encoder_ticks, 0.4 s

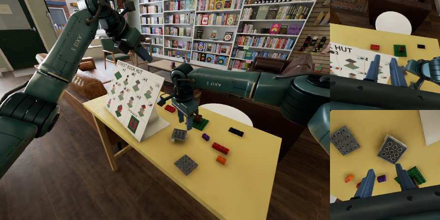R joints 99 13 -99 69 -86 91 -63, 551 -70 104, 5 -13 -99, 87 48 -2, 45. L joints 87 16 -36 67 -114 91 -7, 640 84 341, 50 -50 -71, -72 -70 -1, 22. Torso joints 265. Base. Camera 118 2 452, 84 2 -55, 3 -100 0
3177,2194,916,2837,1072,3081,1326,45,3040,2231,1636,2810,746,3083,1968,22,265,0,0,2048

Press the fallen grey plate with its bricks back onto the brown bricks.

3177,2189,900,2870,1023,3051,1210,45,3040,2231,1636,2810,746,3083,1968,22,265,0,0,2048
